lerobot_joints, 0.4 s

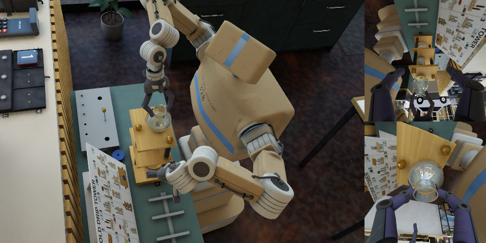R joints 136 10 -93 97 -62 45 7, 311 2 394, -5 34 -94, -99 -15 0, 45, tips 0 -30 146, 0 31 146. L joints 144 45 -118 98 -68 57 -33, 368 234 397, -5 -50 -86, 99 -10 0, 90, tips 0 54 146, 0 -53 147. Torso joints 462. Base. Camera 614 665 1436, -29 -47 -83, -93 35 13
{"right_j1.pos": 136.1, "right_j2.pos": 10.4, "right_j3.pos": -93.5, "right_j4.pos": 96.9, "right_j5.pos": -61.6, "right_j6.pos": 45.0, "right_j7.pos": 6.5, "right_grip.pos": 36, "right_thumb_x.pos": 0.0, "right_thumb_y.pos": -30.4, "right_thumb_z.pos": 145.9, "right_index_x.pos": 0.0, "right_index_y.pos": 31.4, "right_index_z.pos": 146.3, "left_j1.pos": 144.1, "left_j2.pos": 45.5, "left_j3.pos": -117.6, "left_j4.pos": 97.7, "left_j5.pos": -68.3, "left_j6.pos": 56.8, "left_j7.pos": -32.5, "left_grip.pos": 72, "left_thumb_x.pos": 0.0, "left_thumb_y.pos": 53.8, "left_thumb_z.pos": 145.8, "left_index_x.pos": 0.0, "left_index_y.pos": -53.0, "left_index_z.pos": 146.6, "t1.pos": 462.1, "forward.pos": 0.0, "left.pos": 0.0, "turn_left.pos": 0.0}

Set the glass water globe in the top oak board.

{"right_j1.pos": 134.7, "right_j2.pos": 10.7, "right_j3.pos": -93.4, "right_j4.pos": 98.6, "right_j5.pos": -61.1, "right_j6.pos": 43.0, "right_j7.pos": 7.3, "right_grip.pos": 13, "right_thumb_x.pos": 0.0, "right_thumb_y.pos": -24.5, "right_thumb_z.pos": 144.4, "right_index_x.pos": 0.0, "right_index_y.pos": 21.4, "right_index_z.pos": 143.8, "left_j1.pos": 144.2, "left_j2.pos": 45.5, "left_j3.pos": -117.6, "left_j4.pos": 97.7, "left_j5.pos": -68.3, "left_j6.pos": 56.8, "left_j7.pos": -32.5, "left_grip.pos": 72, "left_thumb_x.pos": 0.0, "left_thumb_y.pos": 53.7, "left_thumb_z.pos": 145.8, "left_index_x.pos": 0.0, "left_index_y.pos": -53.8, "left_index_z.pos": 146.5, "t1.pos": 462.1, "forward.pos": 0.2, "left.pos": 0.1, "turn_left.pos": 0.0}
